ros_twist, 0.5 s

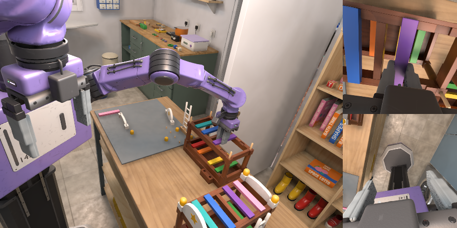R 348 -90 544, 0 0 -100, 0 -100 0, 94. L 509 533 191, 0 0 -100, 87 -49 0, 21. Base. Camera 644 -273 793, -37 76 -54, 87 49 10

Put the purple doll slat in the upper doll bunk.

right_twist: {linear: {x: 0.000, y: 0.000, z: 0.000}, angular: {x: 0.00, y: 0.00, z: 0.00}}
right_gripper: {position: 0.094}
left_twist: {linear: {x: 0.000, y: 0.000, z: 0.000}, angular: {x: 0.00, y: 0.00, z: 0.00}}
left_gripper: {position: 0.036}
cmd_vel: {linear: {x: 0.000, y: 0.000}, angular: {z: 0.000}}
